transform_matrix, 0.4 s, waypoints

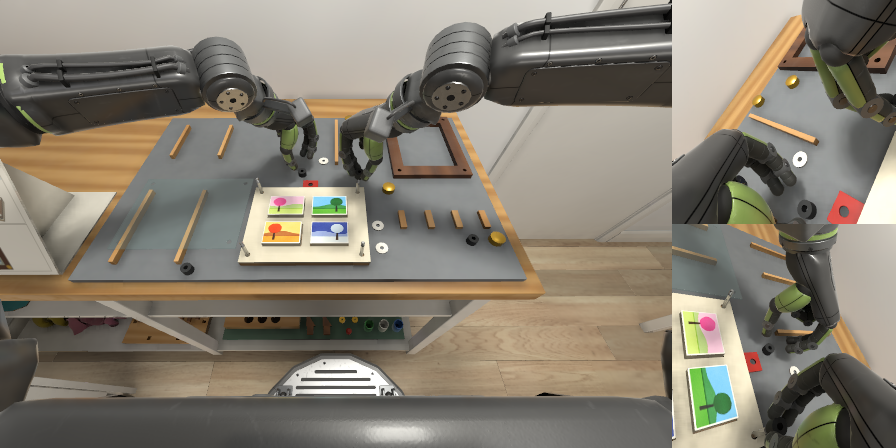R 449 -44 86, -1 -1 -100, 70 71 -1, 9, tips 15 34 125, 24 57 125, 7 60 126, -10 43 56, -22 42 51. L 517 72 59, 0 0 -100, -85 52 1, 28, tips 15 -25 125, 23 -68 125, 6 -68 125, -10 -40 66, -22 -39 60. Base. Head 0 54. Camera 95 0 409, 59 0 -81, 0 -100 0
right matrix: -0.714 0.700 -0.008 0.449 0.700 0.714 -0.009 -0.044 0.000 -0.012 -1.000 0.086; gripper: 0.009; thumb: 0.015 0.034 0.125; index: 0.024 0.057 0.125; middle: 0.007 0.060 0.126; ring: -0.010 0.043 0.056; little: -0.022 0.042 0.051
left matrix: -0.521 -0.853 -0.004 0.517 -0.853 0.521 0.003 0.072 -0.001 0.005 -1.000 0.059; gripper: 0.028; thumb: 0.015 -0.025 0.125; index: 0.023 -0.068 0.125; middle: 0.006 -0.068 0.125; ring: -0.010 -0.040 0.066; little: -0.022 -0.039 0.060
base: 0.000 0.000 0.000
head: -0.002 0.942

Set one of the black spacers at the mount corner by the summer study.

right gripper: 0.000; thumb: 0.017 0.048 0.120; index: 0.023 0.052 0.123; middle: 0.006 0.052 0.123; little: -0.021 0.041 0.051
left matrix: -0.521 -0.853 -0.004 0.516 -0.853 0.521 0.004 0.072 -0.001 0.005 -1.000 0.050; middle: 0.006 -0.067 0.124; little: -0.021 -0.039 0.060
head: 0.000 0.941
